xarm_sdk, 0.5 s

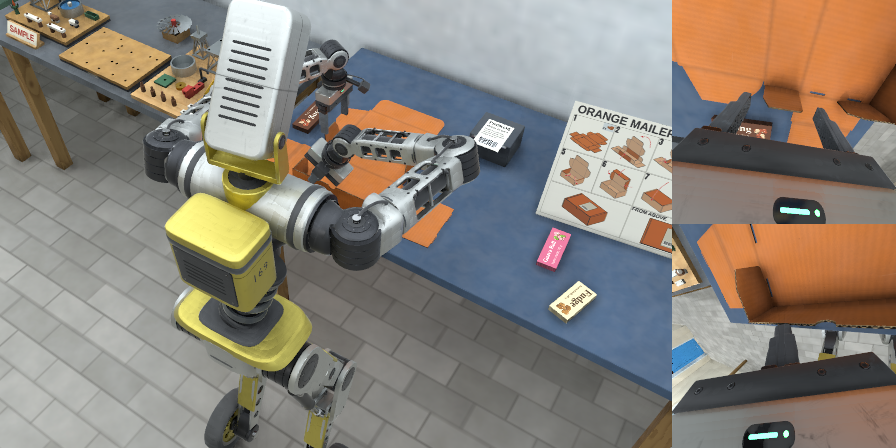R 376 83 88, 3 51 -86, -4 -86 -51, 0. L 585 144 105, -1 0 -100, -100 6 1, 88. Base. Camera -628 -593 1285, 56 34 -75, 51 -86 -1
right.set_servo_cartesian([375.8, 82.9, 87.5, -149.1, -0.4, -3.0])
right.set_gripper_position(0)
left.set_servo_cartesian([584.9, 143.7, 104.8, 179.6, -0.2, -93.7])
left.set_gripper_position(677)
base.move(0.0, 0.0, 0.0)

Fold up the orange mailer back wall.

right.set_servo_cartesian([377.6, 82.2, 76.8, -150.0, 0.0, -3.1])
right.set_gripper_position(2)
left.set_servo_cartesian([568.5, 146.3, 57.9, 179.9, 0.0, -93.7])
